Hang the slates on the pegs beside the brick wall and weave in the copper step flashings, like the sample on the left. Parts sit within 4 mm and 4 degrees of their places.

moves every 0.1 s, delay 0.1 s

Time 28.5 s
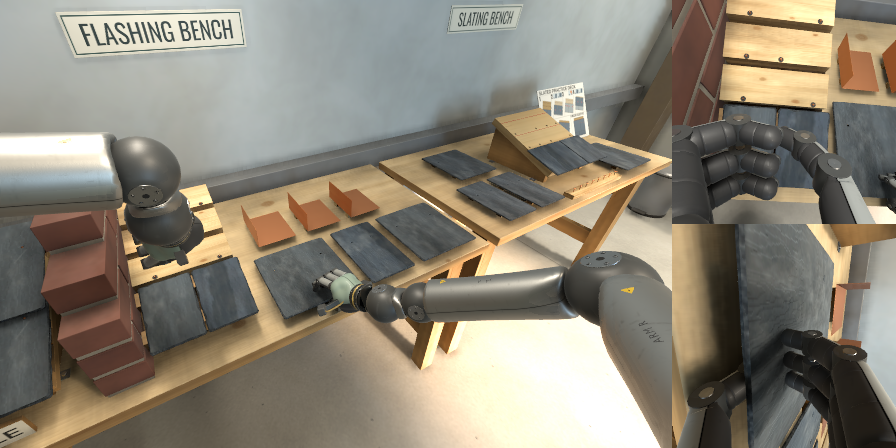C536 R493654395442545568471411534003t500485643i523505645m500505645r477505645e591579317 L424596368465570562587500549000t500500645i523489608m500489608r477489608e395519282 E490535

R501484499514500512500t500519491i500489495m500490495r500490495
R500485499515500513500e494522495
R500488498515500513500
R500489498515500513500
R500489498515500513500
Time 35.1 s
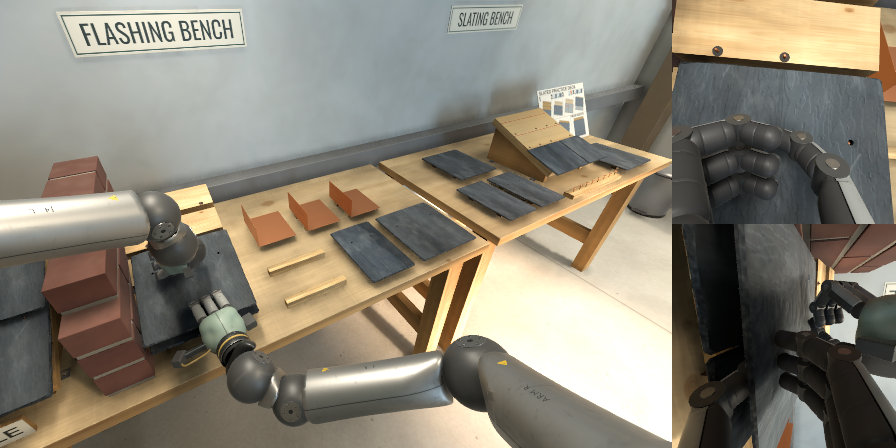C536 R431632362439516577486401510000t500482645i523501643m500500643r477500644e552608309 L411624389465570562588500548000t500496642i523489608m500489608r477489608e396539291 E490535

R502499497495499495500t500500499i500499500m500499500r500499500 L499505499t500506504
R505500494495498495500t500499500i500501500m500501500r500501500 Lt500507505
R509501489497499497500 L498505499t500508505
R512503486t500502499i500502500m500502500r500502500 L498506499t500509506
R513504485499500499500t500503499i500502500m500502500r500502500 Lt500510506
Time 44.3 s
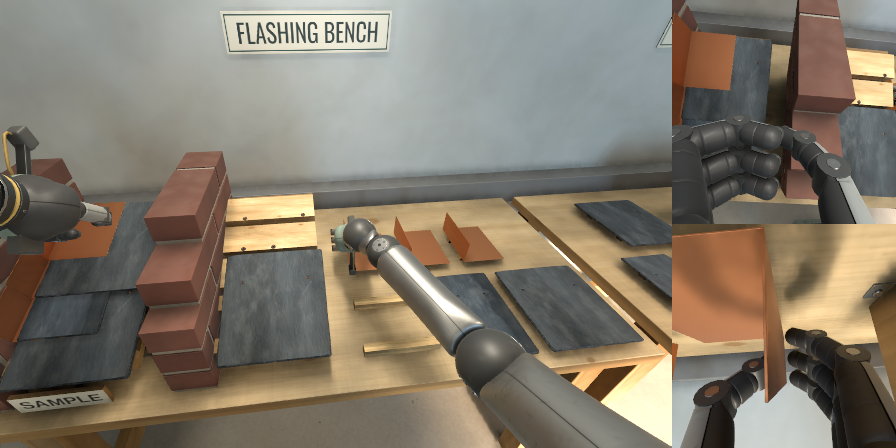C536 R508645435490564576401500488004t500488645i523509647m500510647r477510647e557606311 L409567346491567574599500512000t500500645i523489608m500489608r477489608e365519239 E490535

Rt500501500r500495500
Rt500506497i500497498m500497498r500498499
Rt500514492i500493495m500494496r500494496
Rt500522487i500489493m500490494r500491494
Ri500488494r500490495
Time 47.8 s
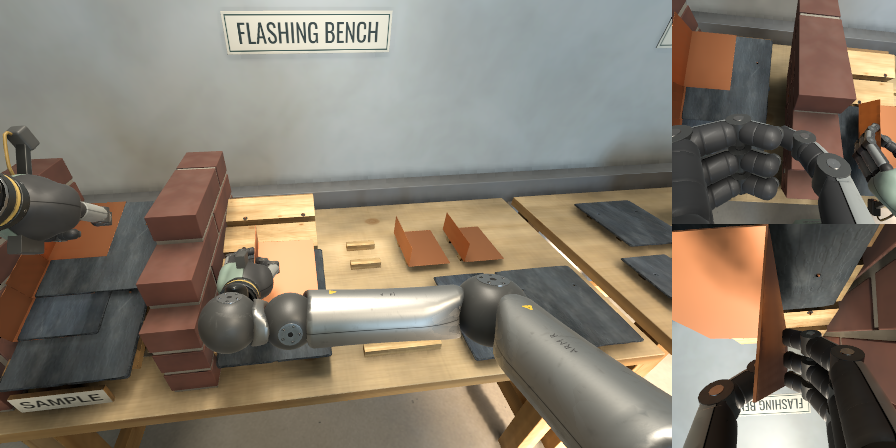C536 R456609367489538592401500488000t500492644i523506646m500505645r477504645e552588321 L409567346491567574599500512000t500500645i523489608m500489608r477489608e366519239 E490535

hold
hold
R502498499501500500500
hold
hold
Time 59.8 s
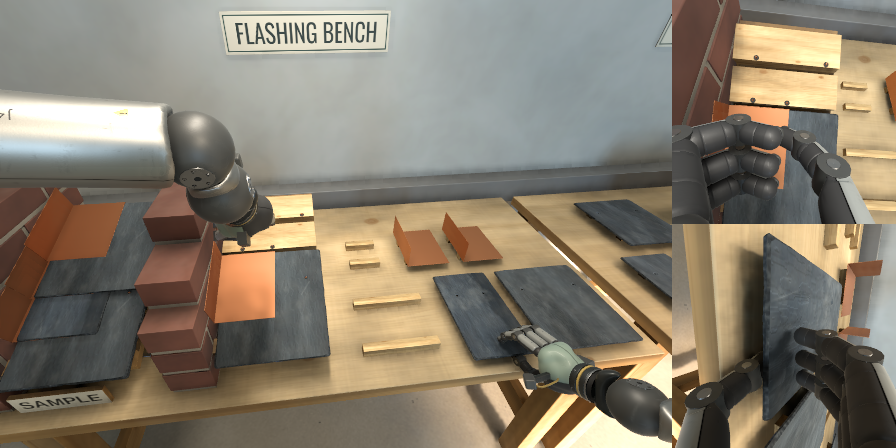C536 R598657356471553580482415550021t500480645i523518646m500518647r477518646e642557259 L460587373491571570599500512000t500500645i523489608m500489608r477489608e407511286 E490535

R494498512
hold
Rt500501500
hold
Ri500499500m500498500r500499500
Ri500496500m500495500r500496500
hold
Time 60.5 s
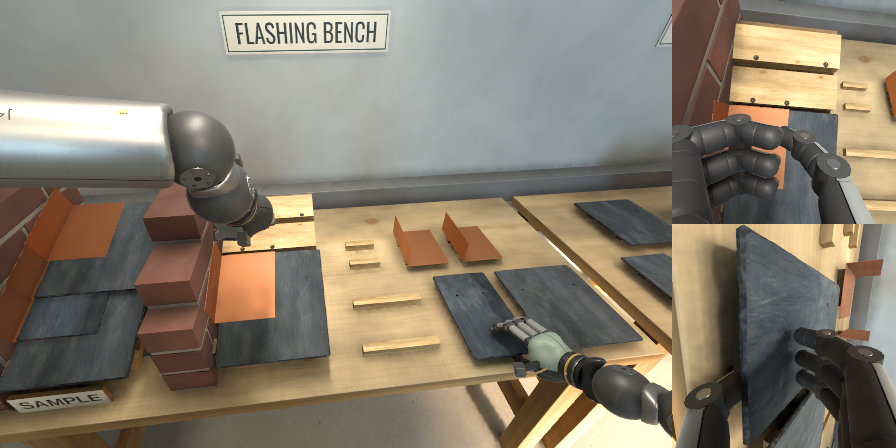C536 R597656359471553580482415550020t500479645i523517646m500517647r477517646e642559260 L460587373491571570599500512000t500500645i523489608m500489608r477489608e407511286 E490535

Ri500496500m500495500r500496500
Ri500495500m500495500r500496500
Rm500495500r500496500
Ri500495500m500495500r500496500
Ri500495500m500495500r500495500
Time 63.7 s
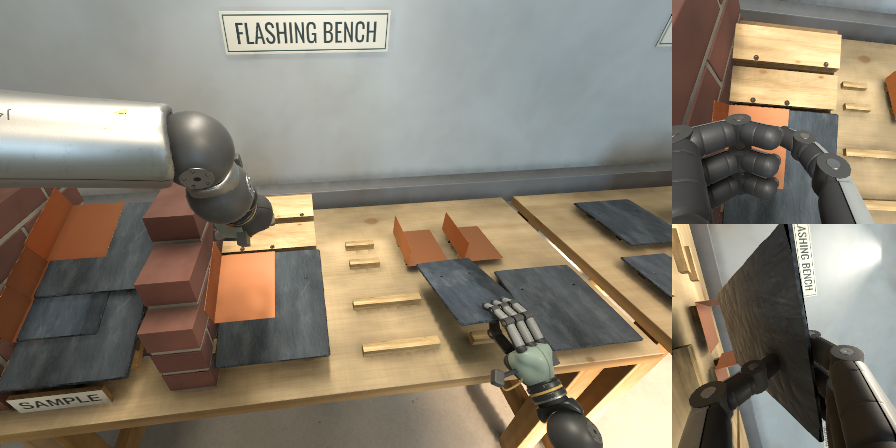C536 R578627357469463588514407466000t500488641i523505646m500505647r477505646e631600253 L460587373491571570599500512000t500500645i523489608m500489608r477489608e407511286 E490535

R453470497503500502500
R452470497504499502500
R453470497504499502500
R452470497
R451472497503500502500
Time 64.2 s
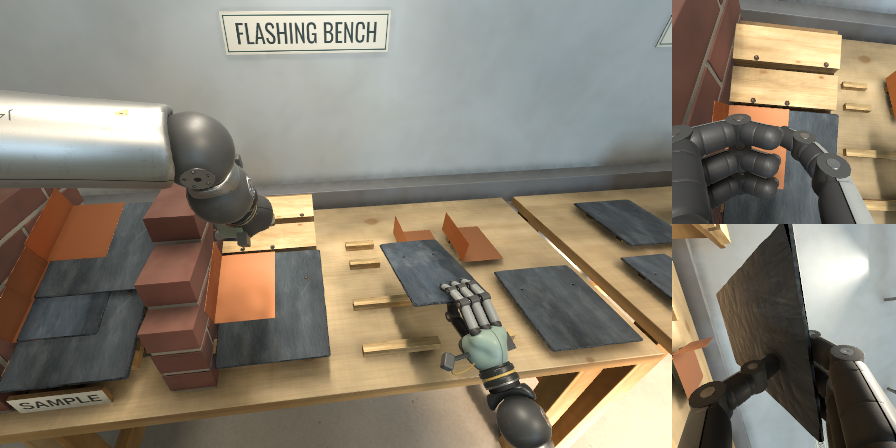C536 R553612356471460587516409463000t500488641i523505646m500505647r477505646e626606256 L460588373491571570599500512000t500500645i523489608m500489608r477489608e408511286 E490535

R451476498504500502500t500512496i500486492e475527513
R448481501
R446486504
R446492505
R446495506
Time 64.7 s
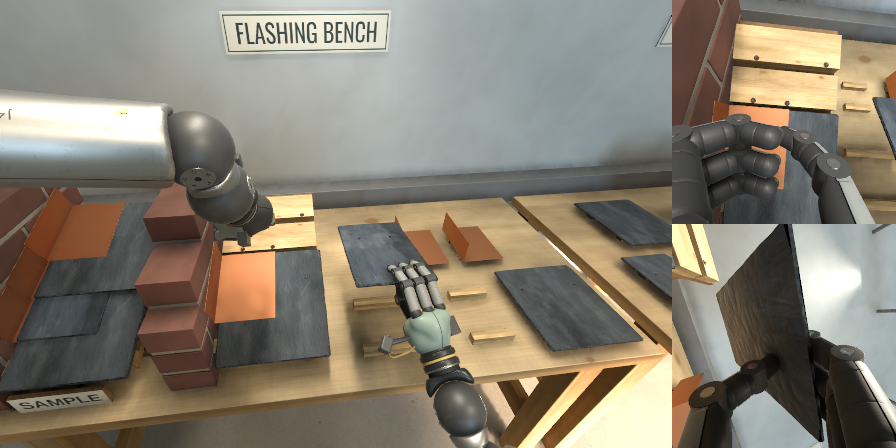C536 R526602357472457586517410461000t500488641i523505646m500505647r477505646e609622263 L460587373491571570599500512000t500500645i523489608m500489608r477489608e408511286 E490535

R446497506e454525517
R445497506e452521518
R446496507e450517516
R447496507t500511497i500485491m500485491r500487493e450514514
R448497505e450511513
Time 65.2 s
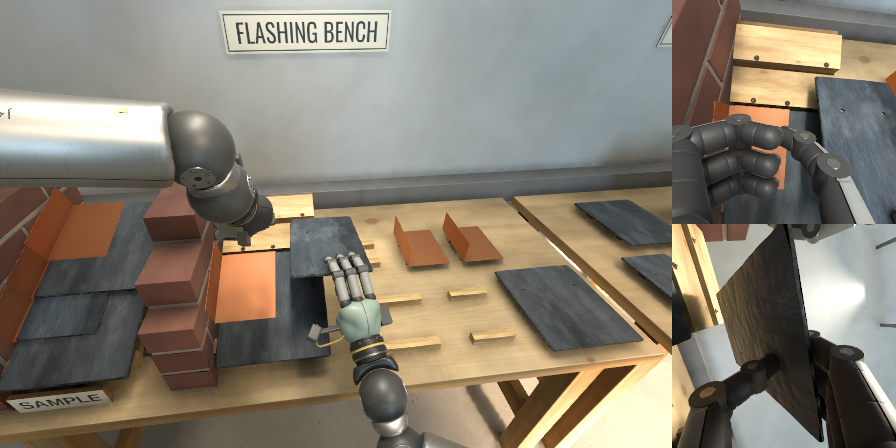C536 R497601362472457586517410461000t500488641i523505646m500505647r477505646e583633271 L460587373491571570599500512000t500500645i523489608m500489608r477489608e408511286 E490535

R450499503e452508510
R455500501e456505506
R461502498e461503503
R465504496e466502501
R470504495e471501501
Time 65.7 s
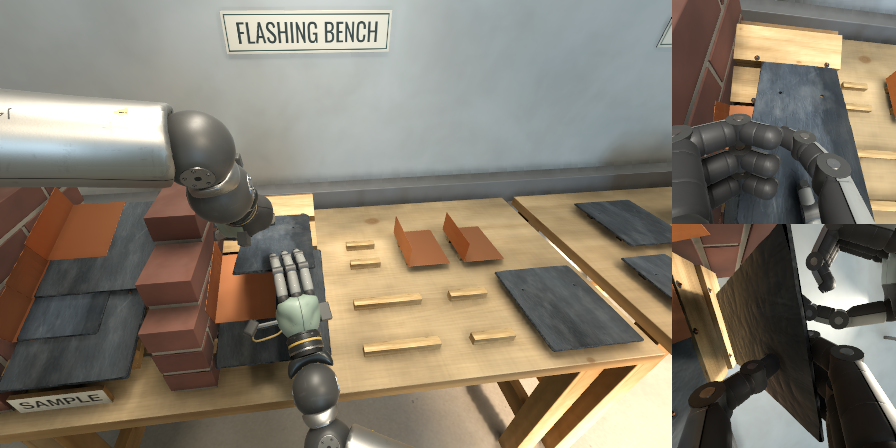C536 R472602363472457586517410461000t500488642i523505646m500504646r477505646e560636273 L460587372491571570599500512000t500500645i523489608m500489608r477489608e408511285 E490535

R482501496e482499501
hold
hold
hold
R501498499502499501500
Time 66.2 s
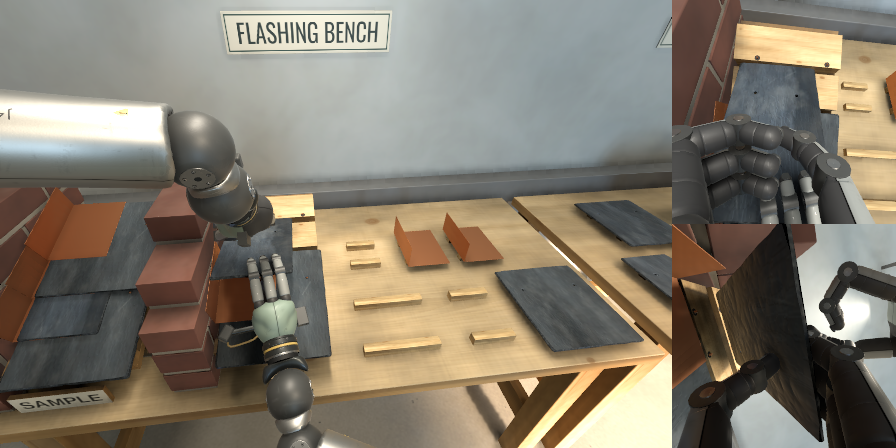C536 R466603362471457586517410461000t500488642i523505646m500504646r477505646e556636273 L460587372491571570599500512000t500500645i523489608m500489608r477489608e408511286 E490535

hold
R496501500503501501500
R489507502504503500500
R487515502501502498500
R493521499496501496500
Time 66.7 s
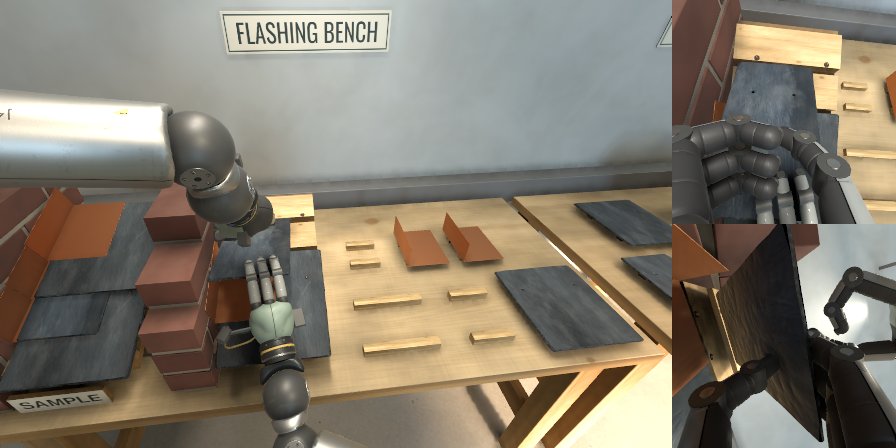C536 R462606363473456585516410459000t500488642i523505646m500504646r477505646e551636272 L460587372491571570599500512000t500500645i523489608m500489608r477489608e408511286 E490535

R500523497491500495500
R502523497487500493500
R502518498485500492500
R501514498484500492500
R500510499483501493500e500500500
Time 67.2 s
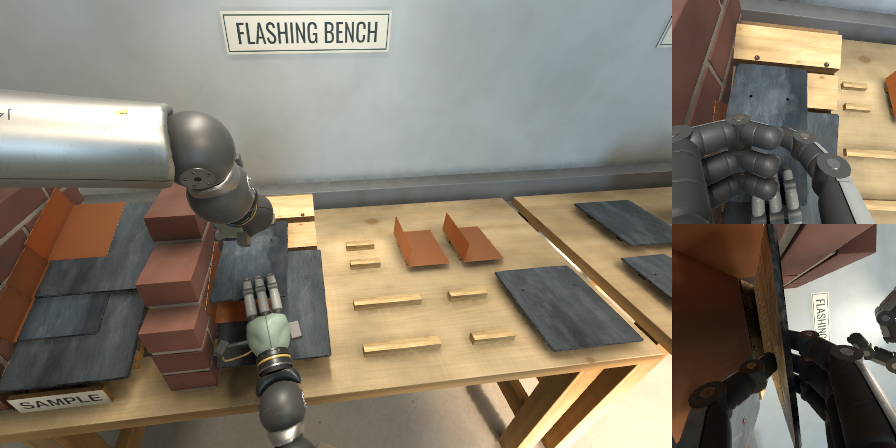C536 R462619363469479593505402479000t500486643i523503645m500503645r477503645e553638269 L460587372491571570599500512000t500500645i523489608m500489608r477489608e408511286 E490535

R499508500483501493500
R499506501483500494500t500516495i500489494m500488494r500491495
R500506502483501494500
R500504501487501495500t500518493m500489495
R500501500494500497500
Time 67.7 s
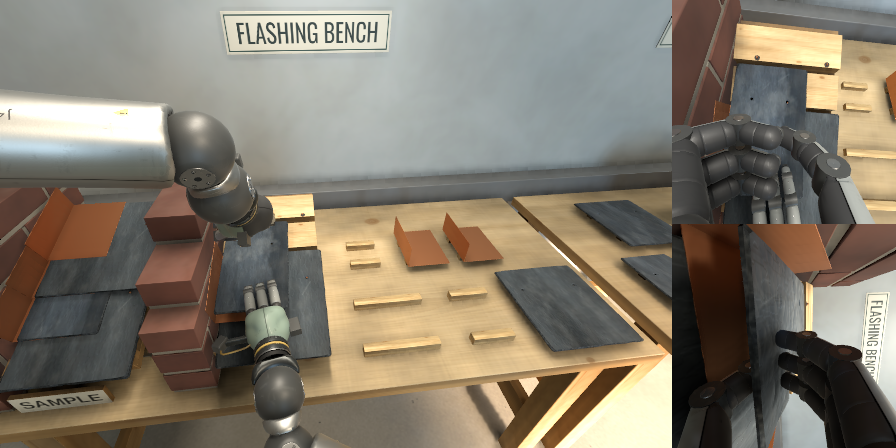C536 R461624364470513595492401511000t500483645i523501643m500501644r477501644e549637269 L460587373491571570599500512000t500500645i523489608m500489608r477489608e408511286 E490535

Rt500520491i500492495r500493496
R501498499499500500500
hold
hold
R501496498507500502500
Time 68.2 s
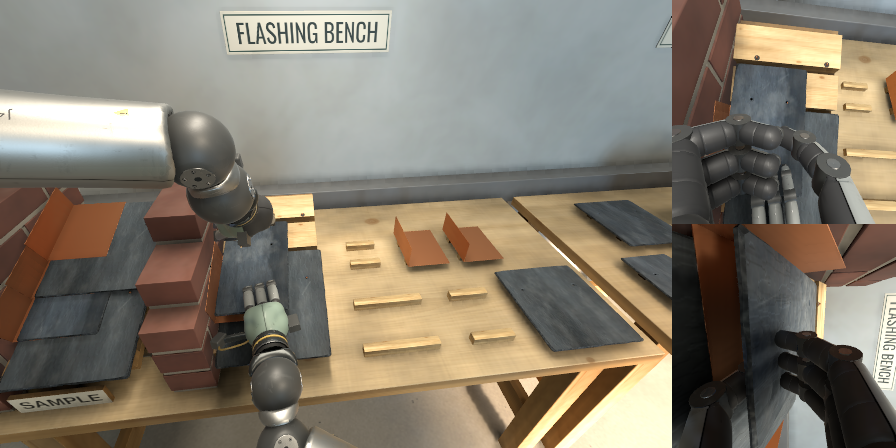C536 R461625364470516594491401514000t500483645i523501643m500501645r477501643e549637269 L460587373491571570599500512000t500500645i523489608m500489608r477489608e408511286 E490535

R501492497514499505500
R502491496517499507500
R502489497518499507500
R501489497518499507500e504499505
R500487499518499508500e500498507
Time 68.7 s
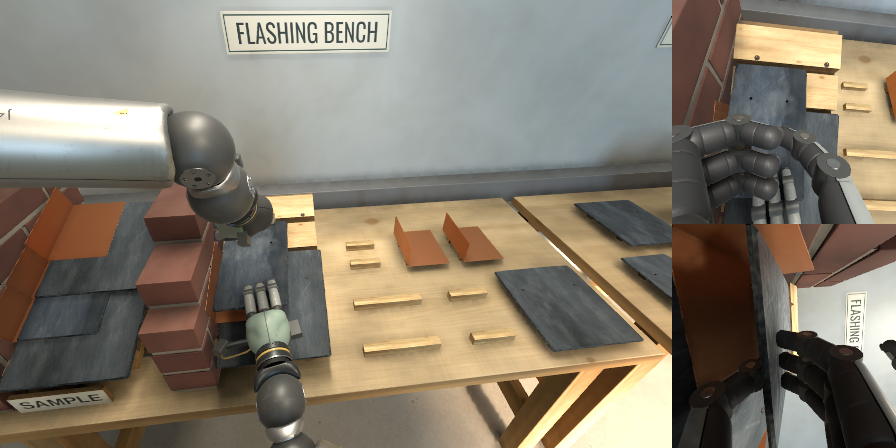C536 R462620363469488594501401488000t500484644i523502643m500501645r477502644e554638269 L460587373491571570599500512000t500500645i523489608m500489608r477489608e408511286 E490535

R500481500517500508500e495497508
R500475501516500508500
R500472501514500507500
R501473500510500505500
R501478498506500503500t500516494i500488494m500487492r500490495
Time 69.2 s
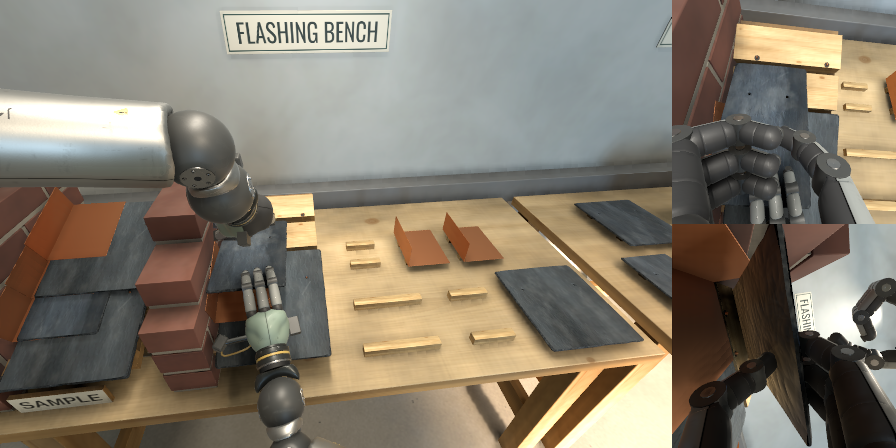C536 R462609363472459587514409461000t500486643i523505645m500503646r477504645e551636272 L460587372491571570599500512000t500500645i523489608m500489608r477489608e408511286 E490535

R502486497
R502495499502501501500t500515494i500486493m500485491r500488493
R502505502
R501515501499500499500
R501521499495500497500
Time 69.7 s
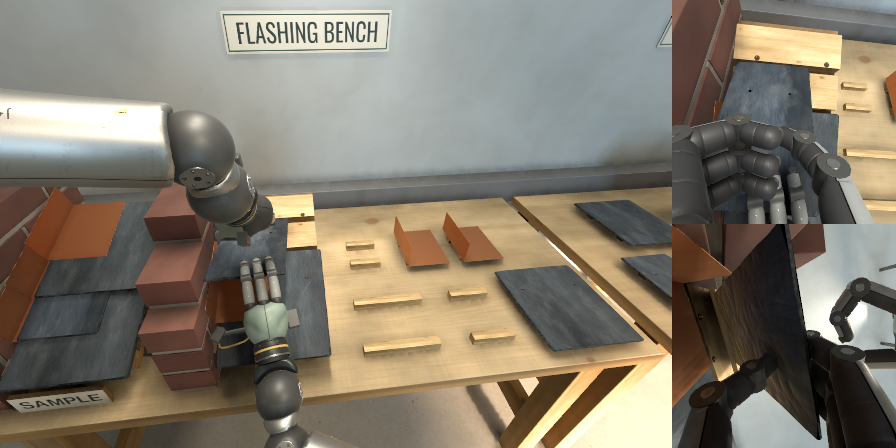C536 R462607363473456586515410459000t500486643i523505645m500504646r477505645e550636272 L460587372491571570599500512000t500500645i523489608m500489608r477489608e408510286 E490535

R502523497490500494500
R502522497486500493500
R501518498484500493500i500489494r500490495e507501497
R500513499483500492500e503500500
R500508500483501493500t500518493m500488494r500492497e498500500
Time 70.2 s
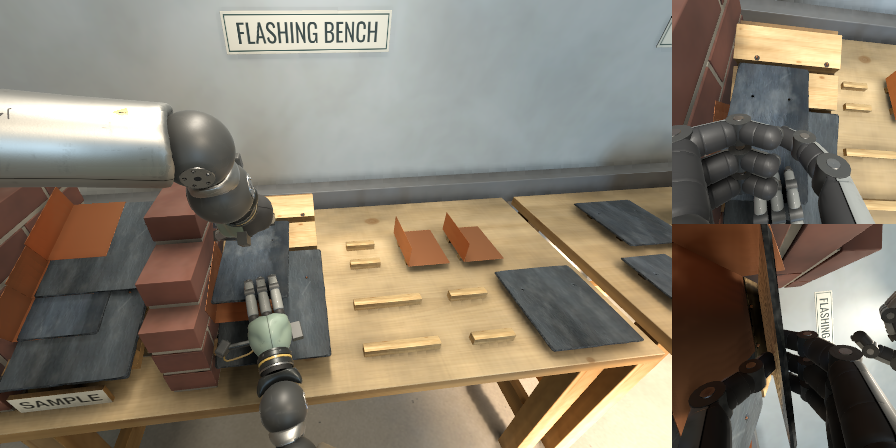C536 R462619363469481593504402482000t500484644i523502644m500502645r477502643e554638269 L460587373491571570599500512000t500500645i523489608m500489608r477489608e408511286 E490535

R500507500482501493500e493500500
R499507500482501493500i500492496m500490494r500494497e490499501
R500506501484501494500t500520491i500493497
R500502500490500496500
Rt500521490i500494497m500491495r500496498
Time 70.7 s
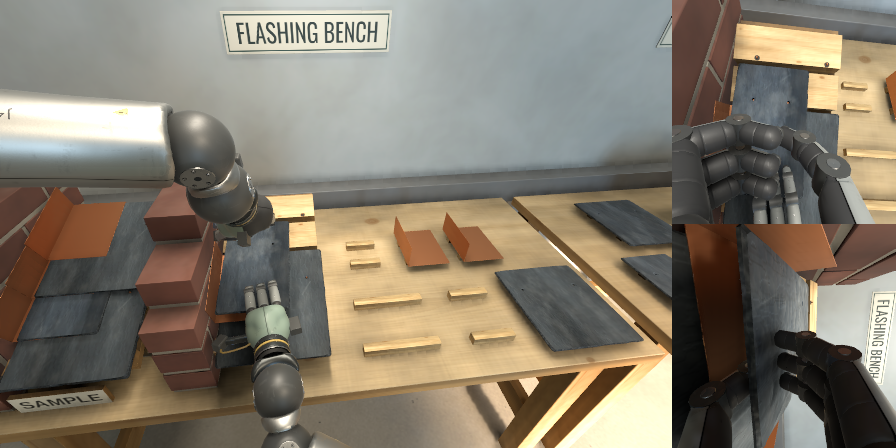C536 R462624364470514594492401513000t500483645i523500643m500501644r477501643e550637269 L460587373491571570599500512000t500500645i523489608m500489608r477489608e408511286 E490535

hold
hold
hold
hold
R502500500
Rt500522490i500495498m500491496r500496499
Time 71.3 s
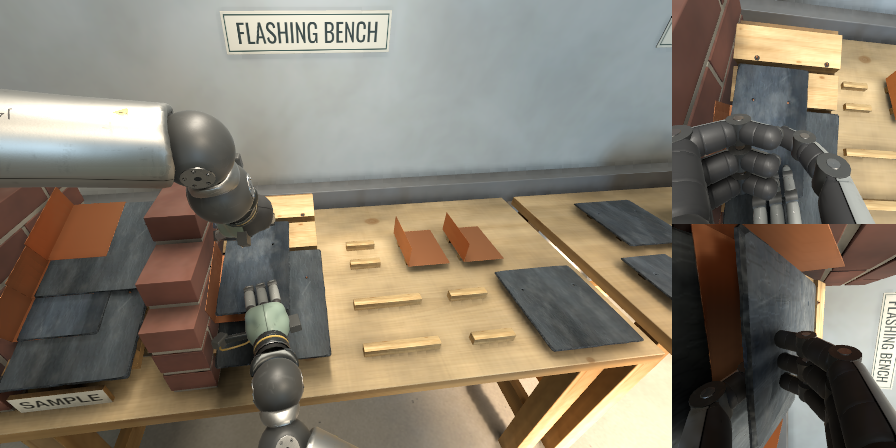C536 R462625364470516594491401514000t500483645i523501643m500501644r477501643e550637269 L460587373491571570599500512000t500500645i523489608m500489608r477489608e408511286 E490535

hold
hold
L496514511
R500498500 L492528524
L490535530
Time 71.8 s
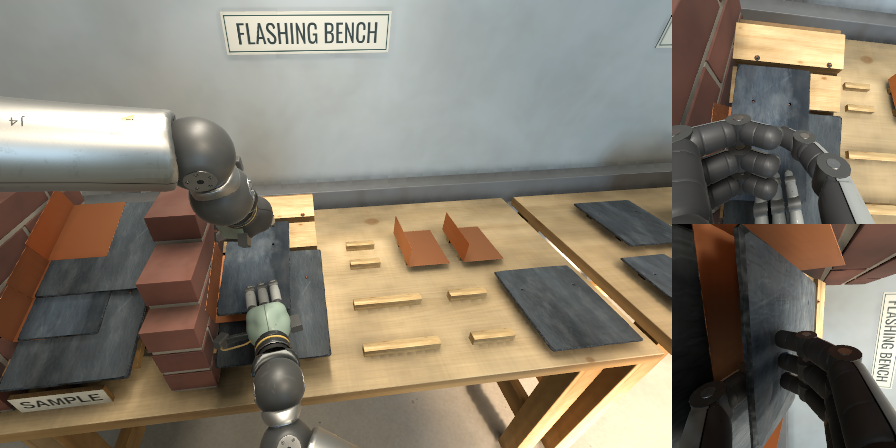C535 R462625364470516594491401513000t500483645i523501643m500501644r477501644e550637270 L458593378491571570599500512000t500500645i523489608m500489608r477489608e408515289 E490535

L490534529
L490533528501501501500
Rt500522489 L490532526
L492528521
L495523516
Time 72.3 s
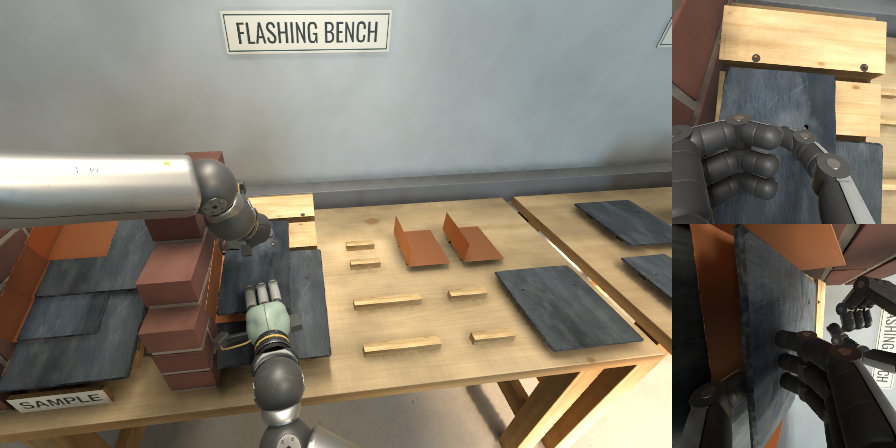C536 R462625364470516594491401514000t500483645i523501643m500501644r477501644e550637269 L453612393491571570599501511000t500500645i523489608m500489608r477489608e411528295 E490535

L498516509
L500512504
Ri500496499m500492496r500496499 L500506501
hold
Rt500523488
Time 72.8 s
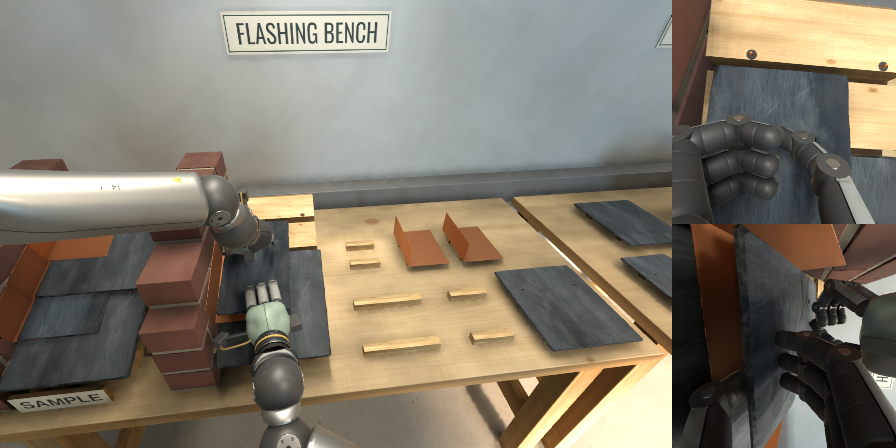C535 R462625365470516594491401513000t500483645i523501644m500501644r477501644e550637270 L453616396492570571599501511000t500498644i523489608m500489608r477489608e411532298 E490535

Lt500502502
R501498498498500499500t500518492i500497499m500494497r500497499 Lt500503502
R501498497495499497500t500506498i500499500m500498499r500499500
R502499495493498496500t500499500i500501500m500501500r500501500 L498506500t500504503
R504501490494499497500
R506503485497500498500t500501499m500501500r500501500 L498506500
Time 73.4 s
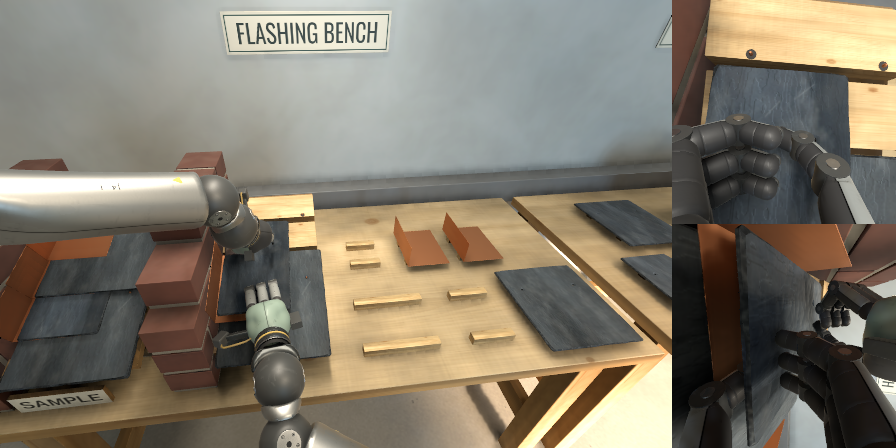C536 R462625364469522593487403519005t500480646i523502644m500502645r477502644e550637269 L453616396492570571599501511000t500498644i523489608m500489608r477489608e412532298 E490535

R506503482t500502499i500501500m500501500r500501500 L498506500t500505503
R506504482t500500499i500503500m500503500r500503500 L498507500
R506503484i500504500m500504500r500504500 L498507500t500506504
R505502486t500502498m500503500 L498507501
R505502487499500500500 Lt500506504
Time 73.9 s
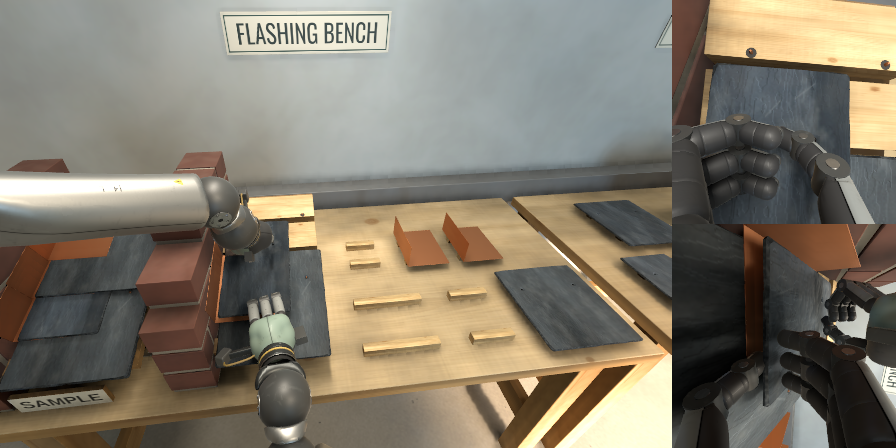C535 R465628356470524592486403521013t500474647i523505644m500505644r477505644e553639264 L453617397492570571599501511000t500498644i523489608m500489608r477489608e412533298 E490535

R504502488t500505497 L498507501
R504504489t500503499i500505501m500504501r500505501
R504505490t500502500i500508502m500508502r500508502 L499505501
R503503494t500502501i500508502m500508502r500508502
Rt500503500m500506501 Lt500506503
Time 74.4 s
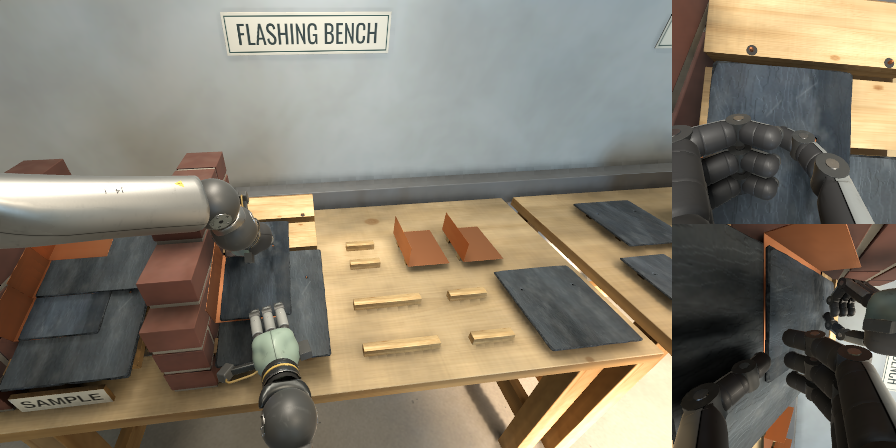C535 R467630350470525592486403521014t500479645i523511645m500510646r477511645e554640261 L452618397492570571599501511000t500499645i523489608m500489608r477489608e412534299 E490535

Rt500503500i500503501r500503501
Ri500502501m500502500
Rt500502500
Rr500501500 Lt500507503
hold
R500500501
hold
R500499500
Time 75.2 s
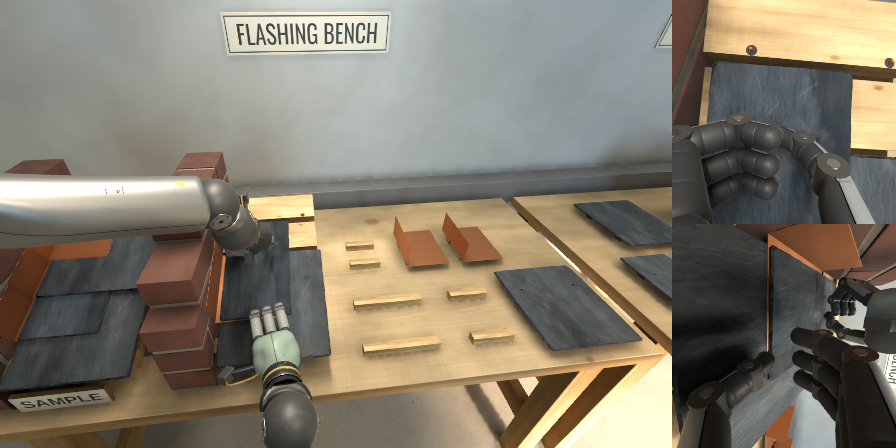C535 R467630350470525592486403521015t500482645i523515647m500515646r477515646e554640261 L452618397491570571599501511000t500500644i523489608m500489608r477489608e412534299 E490535

Lt500507504
hold
R504489500t500499500i500502500m500502500r500502500e501499506 L500495493e501493498
R510469499500499499500e498498508 L502479479
R518460505501498495500r500501500e499496513 L505463469t500502501
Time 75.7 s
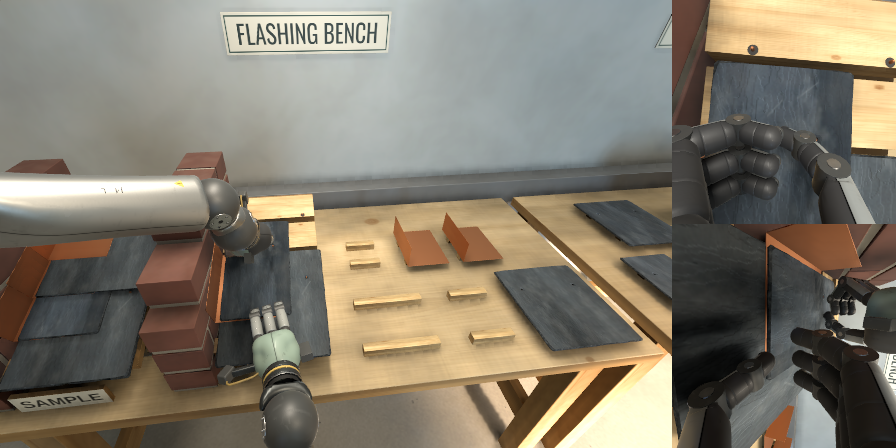C536 R469626350470525592485403522016t500482645i523516647m500516646r477516646e555640262 L452616394491571570599501511000t500504647i523489608m500489608r477489608e411529296 E490535

R525463516501497491500e507493522 L505455463t500497498
R529475528501496487500e519490530 L505457463t500495497
R531482537502495484500e528487534 L506458465499499500500
R531487541502495483500e534485531 L505459466
R531487541502495483500 L505458465
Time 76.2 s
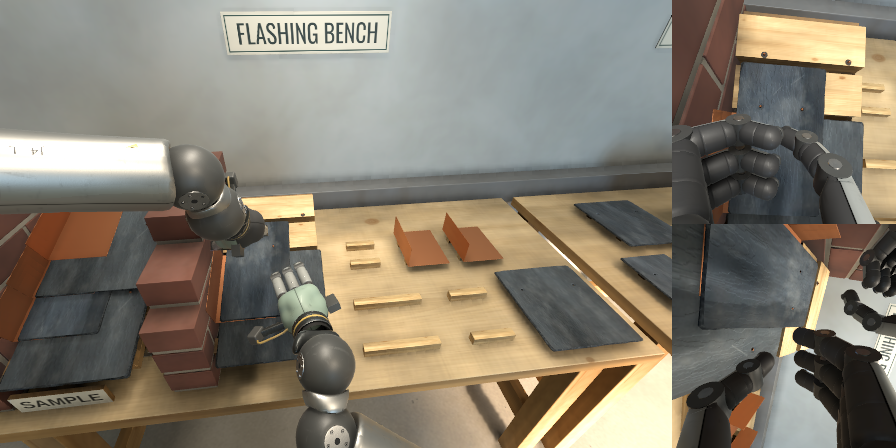C536 R483611364469529590463409517018t500482645i523517647m500517646r477517646e565634277 L455594376491570571599501512000t500501645i523489608m500489608r477489608e405513286 E490535

R531487539501494484500 L499458465500500500500
R531487538501494484500 L490460465t500499500
R532491536501494483500 L476466470
R531496534501494483500 L462475478501500500500
R532501533500494483500 L452482484
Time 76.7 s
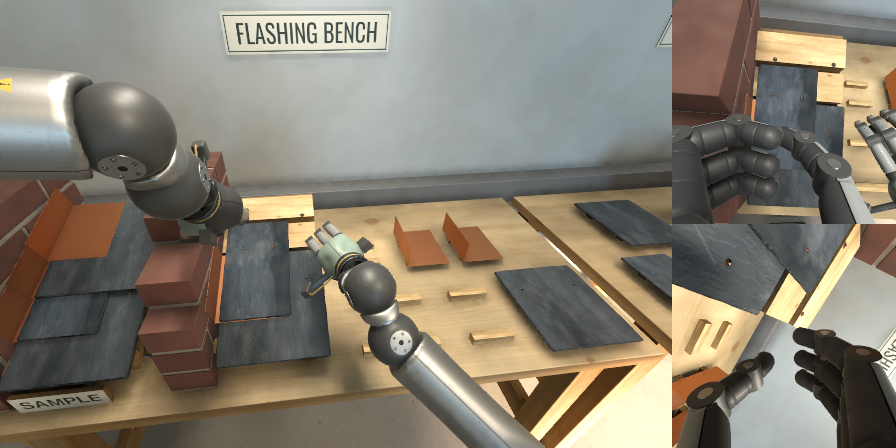C536 R500606385471537588435425510018t500482645i523517647m500517646r477517646e571632280 L448575359491570571599500512000t500500645i523489608m500489608r477489608e392505270 E490535

R533504531499493483500 L448488488501500500500e461510464
R535508529498493483500 L448491490502499500500
R536511527498494483500 L449491490502499501500
R537512526498494483500 L450491490502500501500
R537513526497494483500 L449490490
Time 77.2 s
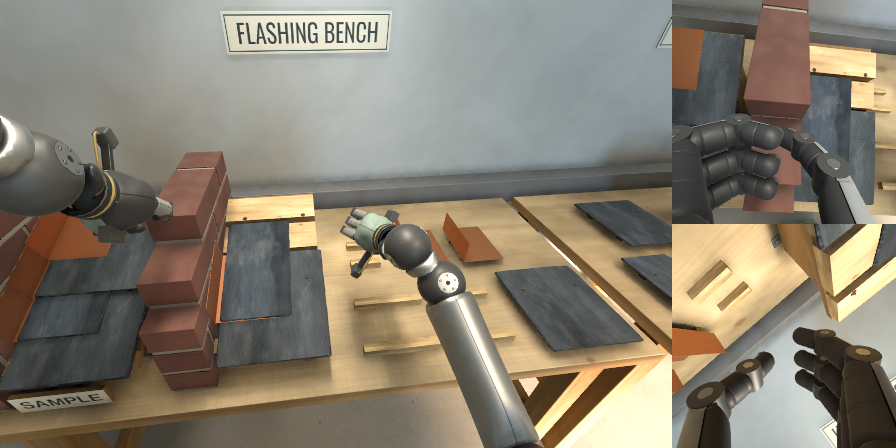C536 R519610402475548584414450503018t500482645i523517647m500517646r477517646e567629286 L421569353491568573599500512000t500500645i523489608m500489608r477489608e372514250 E490535

R537513526497494484500 L460492492501500500500
R537513526497494484500e513483521 L482496496
R537514526497494483500e516481520 L498498499e501498499
R538514527497494483500
R538514526498494484500
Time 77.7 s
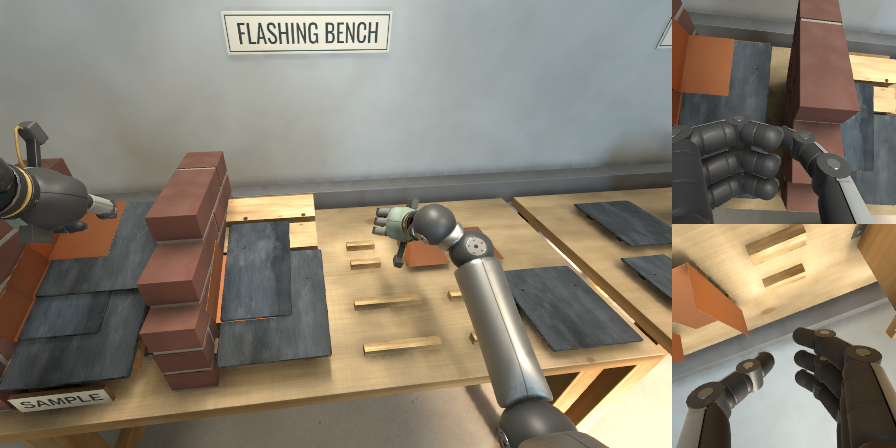C536 R539618417483559579402479495018t500482645i523517647m500517646r477517646e575620297 L408567351491567574599500512000t500500645i523489608m500489608r477489608e367519242 E490535

R538513525498494484500
R528509518498496487500
R513503508
hold
R499499498500500500500
